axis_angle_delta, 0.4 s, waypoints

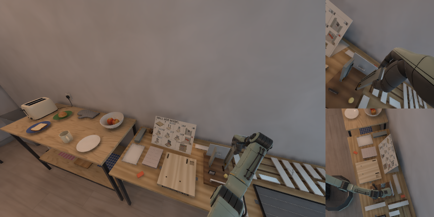R 791 -141 291, 0 0 -100, 97 24 0, 26, tips 20 25 148, 21 86 150, 8 54 76, -14 52 67. Base. Head 31 33. Camera 107 46 957, 72 43 -55, 51 -86 0

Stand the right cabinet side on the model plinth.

position: -9.8 10.8 6.0; gripper: 1.1; thumb: 0.2 2.5 -0.6; index: 0.3 -2.5 -0.7; middle: 0.0 -0.1 0.1; ring: 0.0 0.0 0.0
base: 0.0 0.0 0.0
head: 0.0 0.1
